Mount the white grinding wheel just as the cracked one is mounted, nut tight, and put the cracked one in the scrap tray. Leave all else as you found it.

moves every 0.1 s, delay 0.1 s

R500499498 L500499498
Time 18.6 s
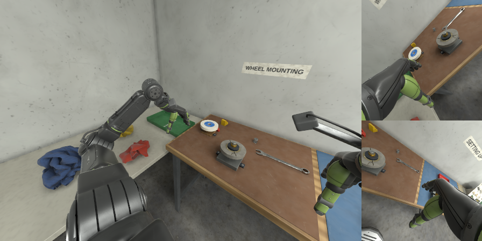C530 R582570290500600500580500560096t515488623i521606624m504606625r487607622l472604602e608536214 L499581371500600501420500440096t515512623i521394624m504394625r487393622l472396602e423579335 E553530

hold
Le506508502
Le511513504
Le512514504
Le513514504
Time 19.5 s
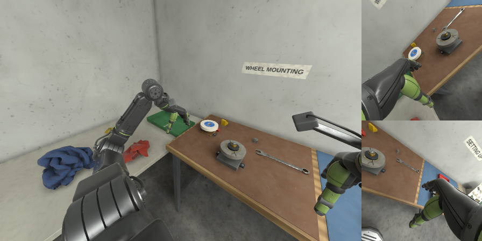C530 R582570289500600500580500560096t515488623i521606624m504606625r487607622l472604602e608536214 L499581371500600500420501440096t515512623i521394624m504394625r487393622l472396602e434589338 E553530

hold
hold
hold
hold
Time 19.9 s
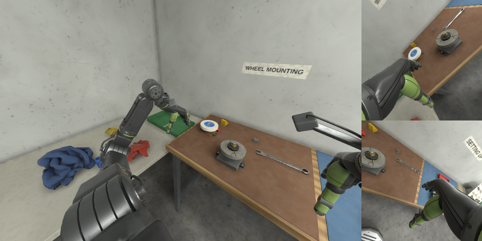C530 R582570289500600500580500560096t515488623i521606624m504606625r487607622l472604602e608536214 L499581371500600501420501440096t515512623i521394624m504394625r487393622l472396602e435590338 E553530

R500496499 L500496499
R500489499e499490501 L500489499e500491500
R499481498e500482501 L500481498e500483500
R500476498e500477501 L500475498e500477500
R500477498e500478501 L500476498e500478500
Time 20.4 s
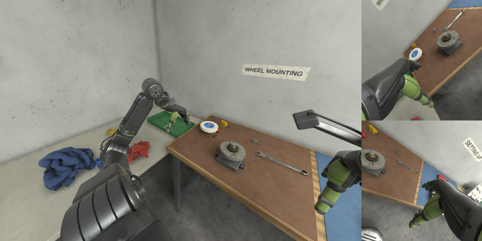C530 R582569290500600500580500560096t515488623i521606624m504606625r487607622l472604602e608536214 L499580371500600501420501440096t515512623i521394624m504394625r487393622l472396602e435590339 E553530

R500481498e500481501 L500481499e500482499
R499489499e500488501 L499489499e500490499
L499496498
hold
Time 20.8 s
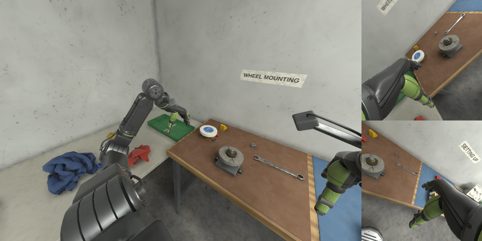C530 R582570290500600500580500560096t515488623i521606624m504606625r487607622l472604602e608536214 L499581371500600501420501440096t515512623i521394624m504394625r487393622l472396602e435590338 E553530

hold
hold
hold
B503501504
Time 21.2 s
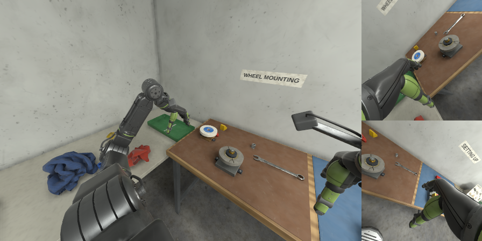C530 R582570290500600500580500560096t515488623i521606624m504606625r487607622l472604602e608536214 L499581371500600501420501440096t515512623i521394624m504394625r487393622l472396602e435590338 E553530

B509504515
R501499499 B518509530
L501500502 B527513544
B534516555
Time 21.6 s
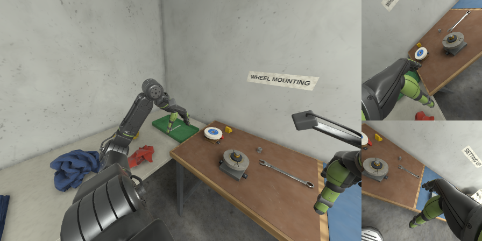C530 R582569290500600501580500560096t515488623i521606624m504606625r487607622l472604602e607536213 L499580372500600501420501440096t515512623i521394624m504394625r487393622l472396602e437590340 E553530

B539519564
B542522570
R499499499 B543523572
B543522571
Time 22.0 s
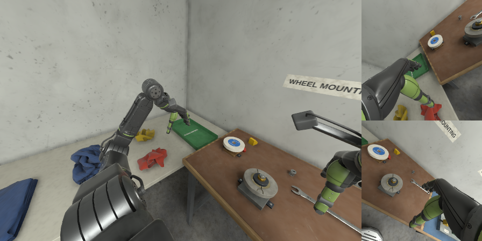C530 R582570290499600500580500560096t515488623i521606624m504606625r487607622l472604602e607536214 L498581371500600501420500440096t515512623i521394624m504394625r487393622l472396602e434590338 E553530

B540521567
B536518560
B530515550
B522511537
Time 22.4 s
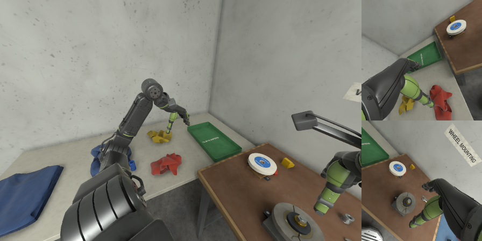C530 R581570289500600500580500560096t515488623i521606624m504606625r487607622l472604602e606536209 L498581371500600500420500440096t515512623i521394624m504394625r487393622l472396602e436590337 E553530

B514506523
hold
hold
hold
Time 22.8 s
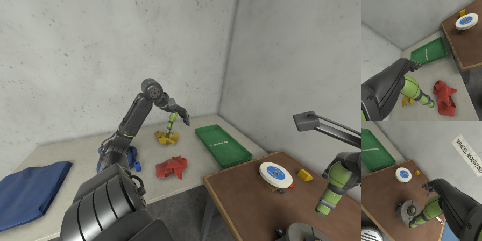C530 R581570288500600500580500560096t515488623i521606624m504606625r487607622l472604602e607535212 L498581370500600500420501440096t515512623i521394624m504394625r487393622l472396602e435590337 E553530

hold
hold
hold
hold
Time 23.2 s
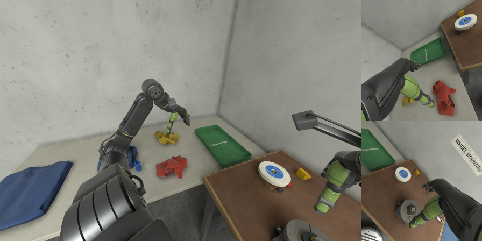C530 R582570290500600500580500560096t515488623i521606624m504606625r487607622l472604602e608536214 L499581371500600501420500440096t515512623i521394624m504394625r487393622l472396602e435590339 E553530

hold
hold
hold
E497500
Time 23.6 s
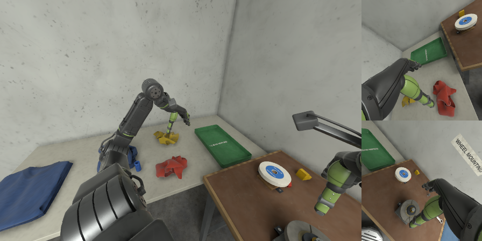C530 R582570289500600500580500560096t515488623i521606624m504606625r487607622l472604602e608536214 L499581371500600501420501440096t515512623i521394624m504394625r487393622l472396602e435590338 E553530

E482503
E455507
E422512
E391516
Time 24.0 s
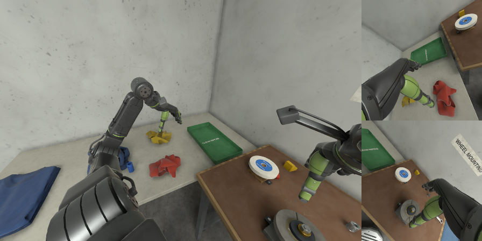C531 R571569301500600500570500572096t515488623i521606624m504606625r487607622l472604602e609535230 L477580369500600501430501428096t515512623i521394624m504394625r487393622l472396602e419590327 E544531

E368520
E355522
E354522
E365520
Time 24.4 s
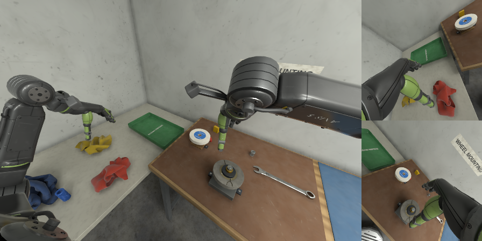C536 R519567329500600500518500598096t515488623i521606624m504606625r487607622l472604602e589533291 L402578332500600501482501402096t515512623i521394624m504394625r487393622l472396602e377588265 E510536

E387517
E418512
hold
hold
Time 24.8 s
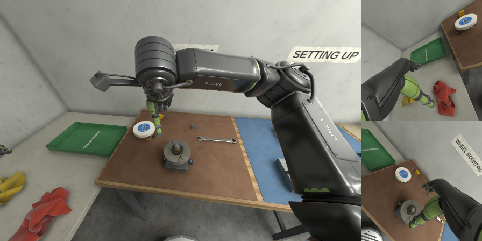C540 R479566329500600500479500598096t515488623i521606624m504606625r487607622l472604602e559532320 L370577287500600500521501402096t515512623i521394624m504394625r487393622l472396602e373587216 E488540

hold
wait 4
Ri500501500
Rt500495498i500506497m500503498r500501500
Rt497487494i500514493m500510495r500506497l500503498
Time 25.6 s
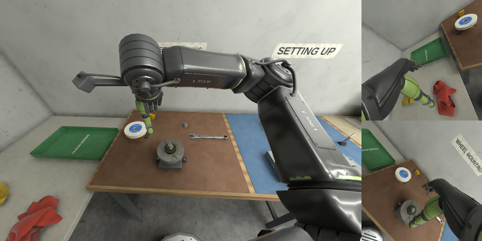C540 R475566328500600500475500597096t515488623i521606624m504606625r487607622l472604602e554532323 L367577282500600500525501403096t515512623i521394624m504394625r487393622l472396602e374586210 E485540

Rt500481488i500520487m500516490r500511493l500507495
Rt501481486i500521486m500517488r500519487l498515488
Rt500488489i500513489m500511491r500514489l498516485
Ri500507493m500509492
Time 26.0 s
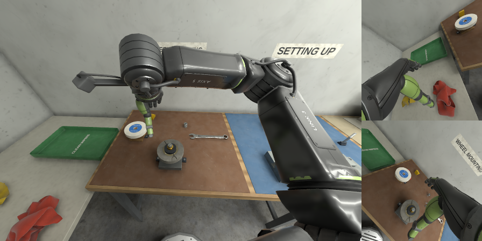C540 R475566328500600500475500597096t515466609i521628611m504625613r487624610l471617593e554532323 L367577282500600500525501403096t515512623i521394624m504394625r487393622l472396602e374586210 E485540

Rt499498497r500507494
Rt501499499i500501498m500504497l499504496
R503500501t501500500i500497502m500499501r500502499 L504499501t500492501i500507501m500508500r500508500l500506503
R510504506t501504503i500495503m500497502r500499501e511497498 L513501505500502500500t500489501i500512501m500512500r500512500l500509505e499495495
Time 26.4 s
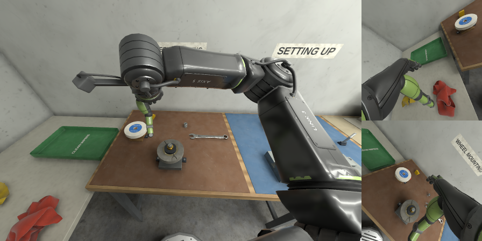C540 R475566328500600500475500597096t514464607i521630607m504630608r487630605l470621588e554532323 L368577282500600500526501403096t515512623i521395624m504394625r487393622l472396602e374586210 E485540

R519508513500501500500t500501501i500498501m500499500e522496497 L525503511500504500500t500488501i500514501m500512500r500512500e497488492
R529512521500502500500t500501501m500499501e530505499 L538506518500506499500t500488500i500511500m500512500r500512500l501506503e495485496
R535516527500502500500i500501499e535515500 L546508524500507499500t500488500i500511500m500512500r500512500l501508503
R537518529500502500500m500500501e537517498 L548508526500507499500t500488500i500511500m500512500r500512500l501510502e493479507
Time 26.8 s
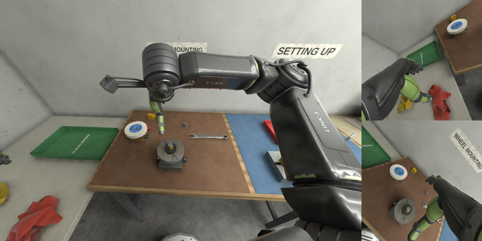C540 R484571335500600500477500597096t515466608i521627609m504628610r487629606l470623587e563532322 L380580288500600500519500402071t515497624i521411626m504410625r488409622l472406607e372582209 E485540

R536517528 L547508525501508498500t500488500i500511500m500512500r500512500l500511501e493477510
R532515524500502500500 L542507521501507498500t500489500i500512500m500512500r500512500l500512500e494482513
R528513521 L537507518501506498500t500490500i500512500m500512500r500512500l500512500
R528512522501502500500 L538506519501506498500t500491500i500511500m500511500r500511500l500512500
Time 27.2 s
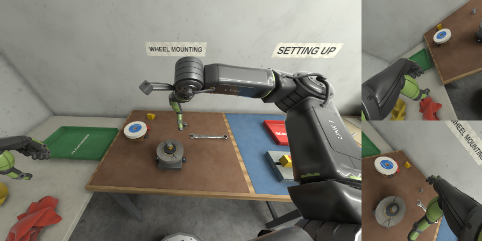C540 R499579347500600499479501598096t515466609i521627609m504628610r487629606l470623587e581541320 L399584298502600499507499400039t515481624i521427626m504427625r488426622l473422609e369573216 E485540

R533516526500502500500e528520492 L544508523500507499500t500491500i500506500m500505500r500505500l500505500
R537518530500502500500 L550509525500508499500t500497500i500504500m500504500r500504500l500505500
R539519531500502500500 L552509526500508499500t500496500
R538518529501502500500 L551509525500508499500t500497499i500503499
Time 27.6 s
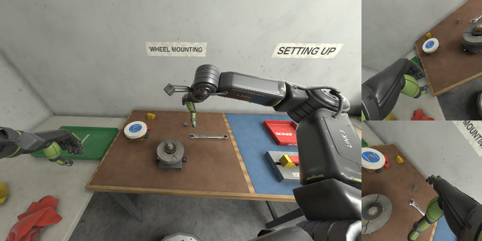C540 R514586360500600499482501598096t515466609i521627609m504628610r487629606l470623587e592548315 L420588309504600499496499400026t515474625i521434626m504433625r488433622l473430609e374583239 E485540

R537517528501502500500 L549509524500508499500t500498500i500500499
R535516527500502500500 L549509523501508498500i500499500
R530514523500502501500 L548510524501508498500
R524511519 L548510524500508499500
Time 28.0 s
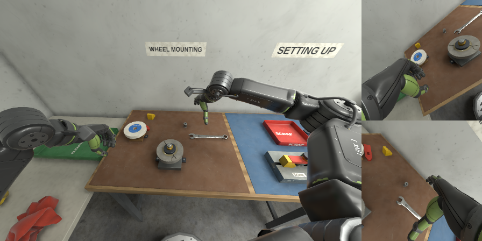C540 R529594372500600499485501599096t515466609i521627609m504628610r487629606l470623587e600553310 L440593320506600498484499401023t515472624i521434625m504434625r488434622l473431609e385589258 E485540

R518508513501501500500 L548510524500507499500
R511504507 L548510524501507498500
R504501502 L548510524501508498500
L546510523500508498500
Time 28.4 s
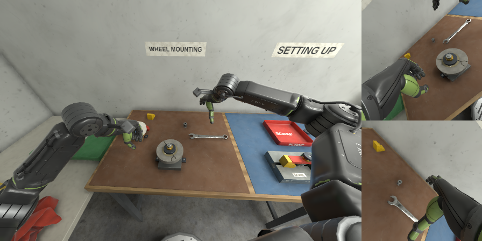C540 R534597376500600500485500599096t515466609i521627609m504628610r487629606l470623587e602555309 L462598331508600497473499404023t515472625i521434625m504434625r488434622l473431609e398592273 E485540

L541508520500507499500
L533507516501505499500
L522505511501504499500
L513502506
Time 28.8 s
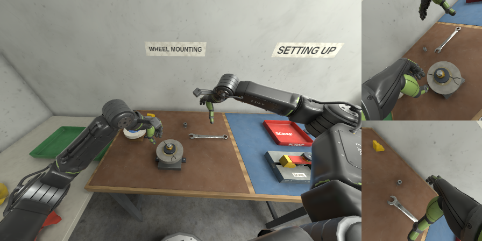C540 R534597376500600500485500599096t515466609i521627609m504628610r487629606l470623587e602555309 L476601338509600496464499407023t515472625i521434625m504434625r488434622l473431609e409592280 E485540

L505500502
hold
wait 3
L499498498
R499497498 L498498497
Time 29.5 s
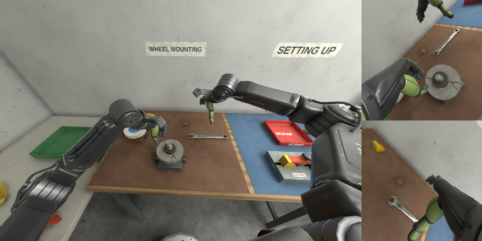C540 R534597376500600500485500599096t515466609i521627609m504628610r487629606l470623587e602555309 L478601339509599496464500407023t515472625i521434625m504434625r488434622l473431609e411592281 E485540

L498498498
hold
hold
hold
hold
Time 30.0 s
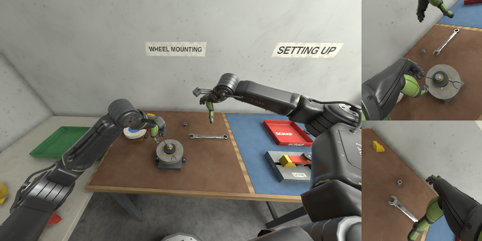C540 R534596375500600500485500599096t515466609i521627609m504628610r487629606l470623587e602554309 L478601339509599496464500407023t515472625i521434625m504434625r488434622l473431609e410592281 E485540

hold
L500504497
L501509497
L502514497
L506515497
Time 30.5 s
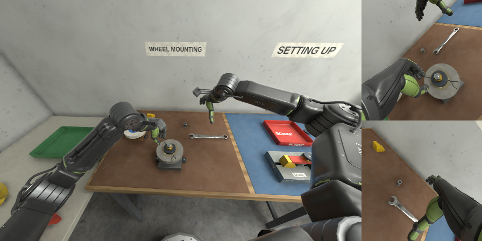C540 R534596375500600500485500599096t515466609i521627609m504628610r487629606l470623587e602554309 L479605339509599496464500407023t515472625i521434625m504434625r488434622l473431609e411594280 E485540

L524511498
L542503497
L546499485
L537498471
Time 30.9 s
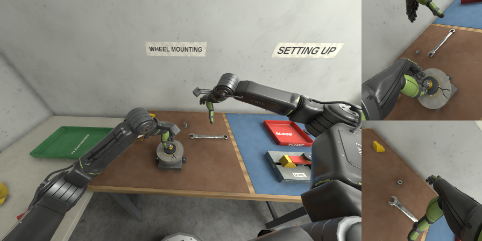C540 R534596375500600500485500599096t515466609i521627609m504628610r487629606l470623587e602554309 L493608336509599496464499407029t510478625i521434625m504434625r488434622l473431609e420596283 E485540

L503499476t507493499
L466499492t502498500
L451499512500500499500t500499500
L457501525
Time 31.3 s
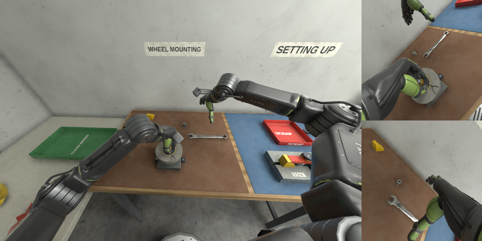C540 R533596375499600500485500599096t515466609i521627609m504628610r487629606l470623587e600554309 L486607333510599497463501407027t516472624i522432626m504429627r488432622l473431609e413598279 E485540

L490501521t499500500m499506498
L530499506i500503500
L547498486i500501500
L539498472
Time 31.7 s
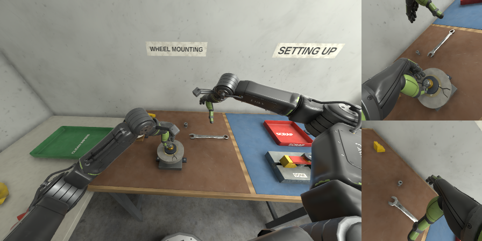C540 R534596375500600500485500599096t515466609i521627609m504628610r487629606l470623587e603554309 L490608337510599496464500407028t508477625i521434626m504434625r488434622l473431609e418596282 E485540

L504499477t506495499
L466499493t502499500e471500487
L450499513
L456500525
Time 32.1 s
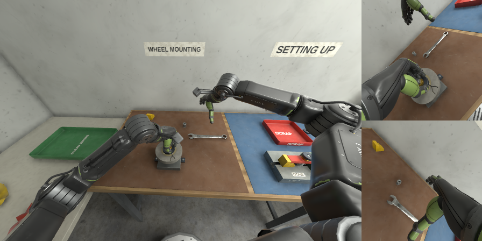C540 R533597376499600500485500599096t515466609i521627609m504628610r487629606l470623587e600554309 L488607332510599497463501407026t516472624i521434626m504428627r488431622l473431609e415598281 E485540

L491500520m500505499
L530498506
L547498485
L539498472
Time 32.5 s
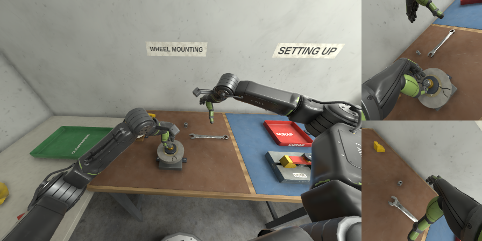C540 R534596375500600500486500599096t515466609i521627609m504628610r487629606l470623587e603554309 L490608337510599496464499407028t509477625i521434626m504435625r488434622l473431609e418596282 E485540

L504499478t504495499
L466499493
L450499512
L456500525
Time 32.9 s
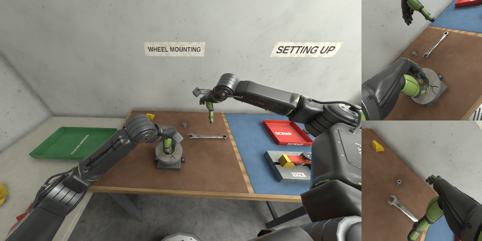C540 R533597375500600500485500599096t515466609i521627609m504628610r487629606l470623587e600554309 L486607333510599497463501407026t516472624i522431626m504429627r488432622l473431609e413597279 E485540

L491500520
L531498506
L547497486
L539498472t502499500
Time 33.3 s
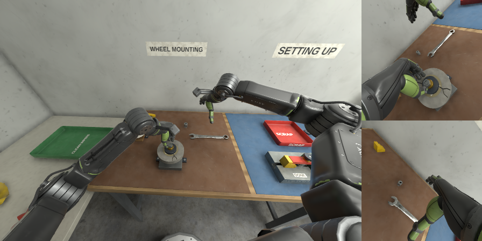C540 R534596375500600500486500599096t515466609i521627609m504628610r487629606l470623587e603554309 L493607336510599496464500407028t511477625i521434626m504434625r488434622l473431609e421596283 E485540

L504499477t505495500
L466499493t501499500
L450499513
L456500525
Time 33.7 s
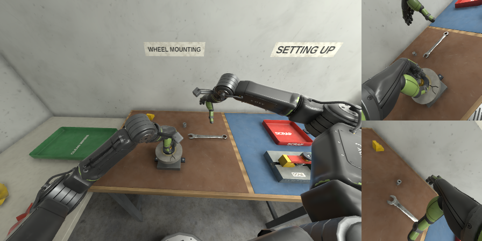C540 R533597375499600500485500599096t515466609i521627609m504628610r487629606l470623587e600554309 L486607333510599497463501407027t515472624i522431626m504430627r488432622l473431609e413598279 E485540

L491500520
L531498505
L547498485e529498515
L539498472
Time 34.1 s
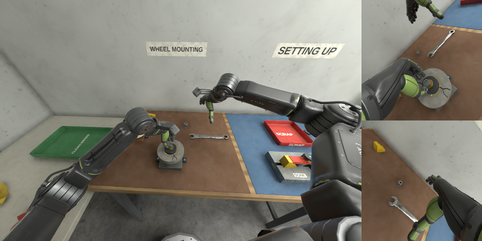C540 R534596375500600500486500599096t515466609i521627609m504628610r487629606l470623587e603554309 L490607337510599496464499407028t509477625i521434626m504434625r488434622l473431609e418596282 E485540

L503498478t504495500
L465498493
L450499513t500499500
L457501525m500502499
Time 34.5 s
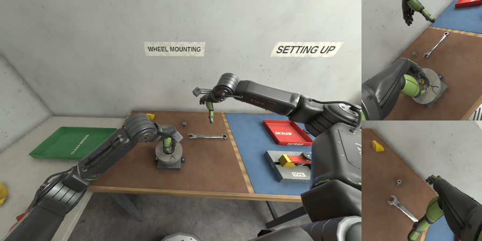C540 R533596375499600500485500599096t515466609i521627609m504628610r487629606l470623587e600554309 L488606331510599497463501407026t515472625i521434626m504427627r488431622l473431609e415597281 E485540

L491500520m500505498
L531498505
L547498485
L539498472t503499500
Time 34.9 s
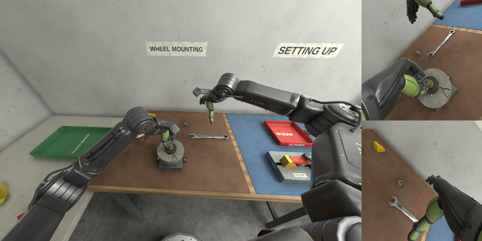C540 R534596375500600500486500599096t515466609i521627609m504628610r487629606l470623587e603554308 L493607336510599496464500407027t511476625i521434626m504435625r488434622l473431609e421596283 E485540

L503499478t505495500
L466498493t501499500
L450499513
L456500525m500501500
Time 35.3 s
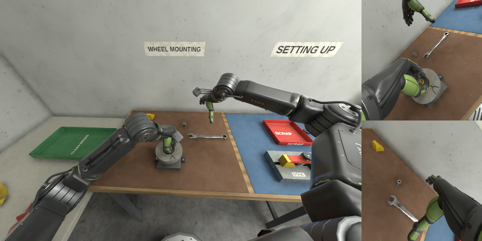C540 R533596375500600500485500599096t515466609i521627609m504628610r487629606l470623587e600554309 L486606333510599497463501407027t515472625i522431626m504430626r488432622l473431609e413597280 E485540

L491500519m500505499
L531498505
L547498485
L538498473
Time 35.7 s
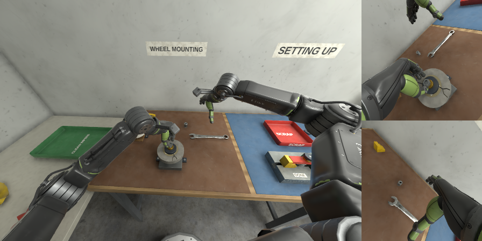C540 R534596375500600500486500599096t515466609i521627609m504628610r487629606l470623587e602554309 L493606336510599496464500407026t514475625i521434626m504434625r488434622l473431609e421596283 E485540

L502499479e495502496
L465499494
L450500513
L455501523t500505500i500494500m500497500r500498499l500495500
